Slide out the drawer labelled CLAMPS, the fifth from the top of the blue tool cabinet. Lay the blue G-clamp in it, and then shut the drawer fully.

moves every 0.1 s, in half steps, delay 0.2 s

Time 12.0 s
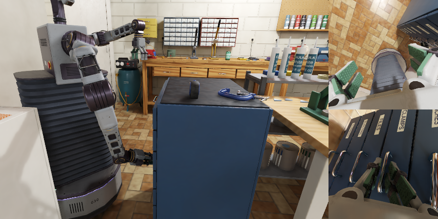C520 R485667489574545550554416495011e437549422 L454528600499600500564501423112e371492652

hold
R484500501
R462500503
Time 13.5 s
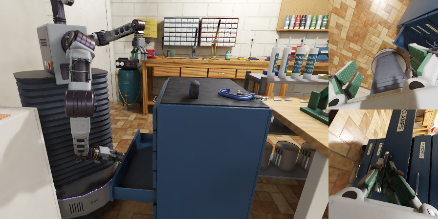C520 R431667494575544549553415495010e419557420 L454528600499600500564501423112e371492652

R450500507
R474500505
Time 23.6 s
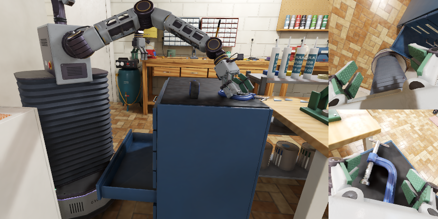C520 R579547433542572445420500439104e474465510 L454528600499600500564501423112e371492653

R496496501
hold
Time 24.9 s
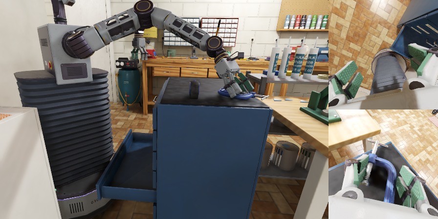C520 R580544433541572444420499440076e473464511 L454528600499600500564501423112e371492652

R498440533
R498460525
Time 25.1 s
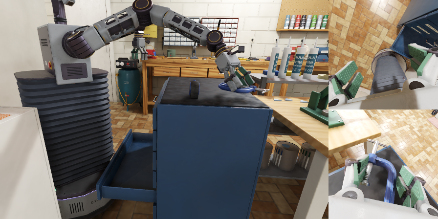C520 R580537436542572444420499440076e471462512 L454528600499600500564501423112e371492653

R498480513
hold
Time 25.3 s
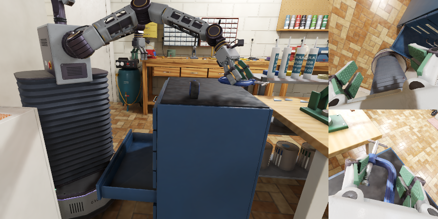C520 R580532440542572444420499439076e469459514 L454528600499600500564501423112e371492653

hold
hold
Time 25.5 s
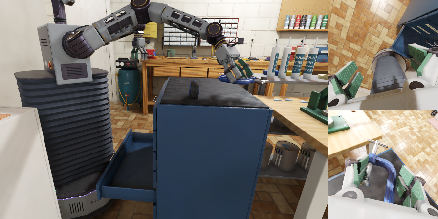C520 R580531440541572444420499440076e469459515 L454528600499600500564501423112e371492652

R496492501
R495492505502498500500
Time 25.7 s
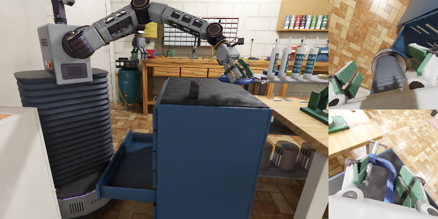C520 R580531440541572444420499440076e469459515 L454528600499600500564501423112e371492652

R486494523502490498500
R474496546501482496500
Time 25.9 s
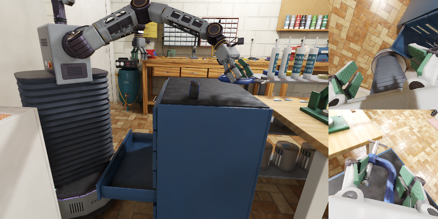C520 R580531440542572444420499439076e469459515 L454528600499600500564501423112e371492653

R461496564501474496500e457448510
R454496572502468498500
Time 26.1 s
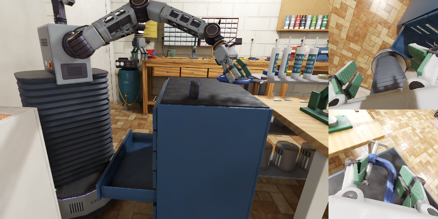C520 R579532443545572447424501435076e467457516 L454528600499600500564501423112e371492653

R450498568502464498500
R447500563504462497500
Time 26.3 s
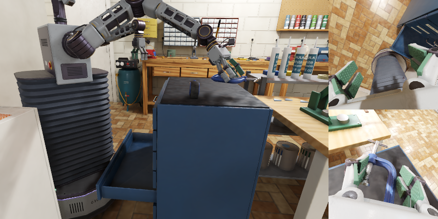C520 R574532451552571452431502427076e462451517 L454528600499600500564501423112e371492653

R445500557504464497500
R442500551502464498500
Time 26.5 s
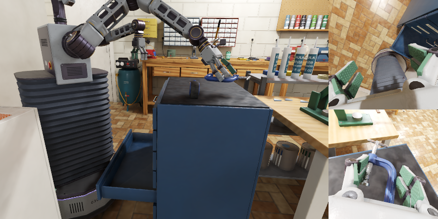C520 R569532458559570460442503418076e455443516 L454528600499600500564501423112e371492652

R441498545502462498500
R440496540502462498500
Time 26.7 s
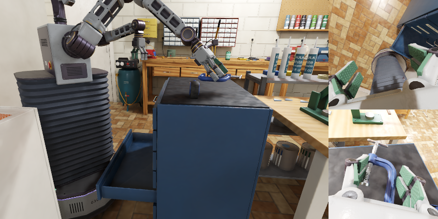C520 R563533464565570470454504411076e449435511 L454528600499600500564501423112e371492652

R439496532502462498500
R440498525502464498500
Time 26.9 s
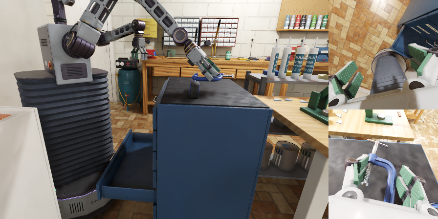C520 R557533469570569480468505405076e443429502 L454528600499600500564501423112e371492652

R454498517500474498500
R471496507500484500500
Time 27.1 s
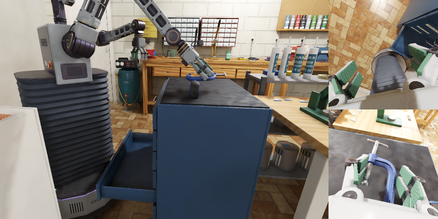C520 R550533472573568490482505402076e437424491 L454528600499600500564501423112e371492652

R480496504500490500500e496498478
R482494503500490500500e497498496
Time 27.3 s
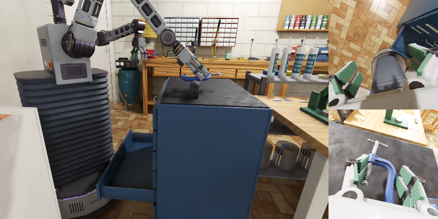C520 R546533474574567496490505401076e433422482 L454528600499600500564501423112e371492652

R478494504500490500500e497498507
R478494502500490498500e496500511
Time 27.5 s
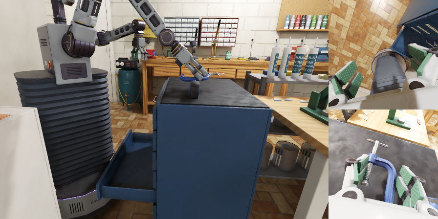C520 R545534474574567499494505400076e431422479 L454528600499600500564501423112e371492652

R478494502500490498500e497500515
R472496501500488500500e495498515
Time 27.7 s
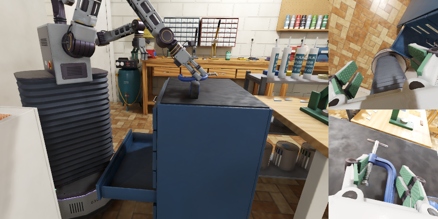C520 R543534475574567502498505400076e430421479 L454528600499600500564501423112e371492652

R464492501500484498500e491496516
R455494500500480498500e488496514
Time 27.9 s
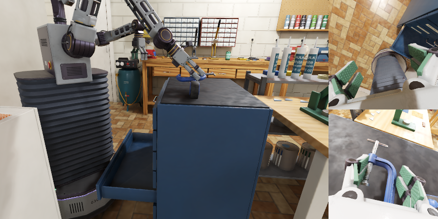C520 R540534475574567505502505400076e429421481 L454528600499600500564501423112e371492652

R451494497500476498500e488496514
R437494491500470498500e488496512
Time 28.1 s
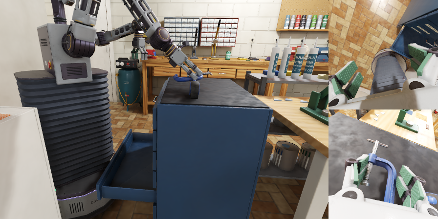C520 R536533475574566510509505401076e427420482 L454528600499600500564501423112e371492652

R424494484500466498500e487496517
R414496475498464498500e499502529
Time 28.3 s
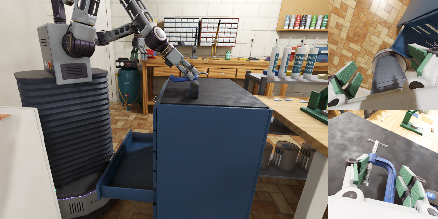C520 R531533475573566518519505402076e425419484 L454528600499600500564501423112e371492652

R411496468498462498500e518508543
R407494460497462496500e535516544
